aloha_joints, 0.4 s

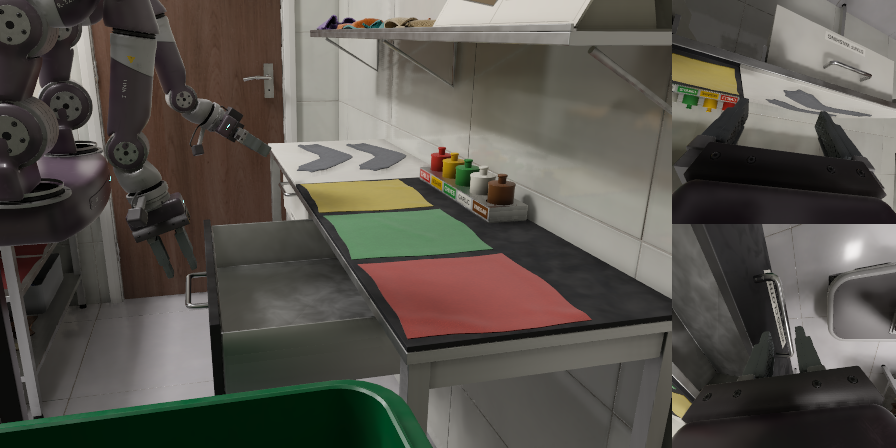R joints 0 10 38 140 -1 -26 -89, 290 -188 813, 30 0 -95, -95 0 -30, 32. L joints 12 2 42 120 -1 -38 0, 482 281 934, 80 17 -58, -21 98 0, 94. Torso joints 639. Base. Camera 337 -1199 1208, 22 93 -31, 97 -23 0
[0.218, 0.027, 0.731, 2.091, -0.011, -0.664, 0.007, 1.00, 0.006, 0.173, 0.668, 2.452, -0.015, -0.457, -1.558, 0.34, 0.639, 0.000, 0.000, 0.000]

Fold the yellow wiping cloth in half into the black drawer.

[0.218, 0.031, 0.735, 2.089, -0.011, -0.669, 0.007, 1.00, -0.084, 0.283, 0.330, 2.433, 0.188, -0.019, -1.670, 0.52, 0.641, 0.000, 0.000, 0.000]
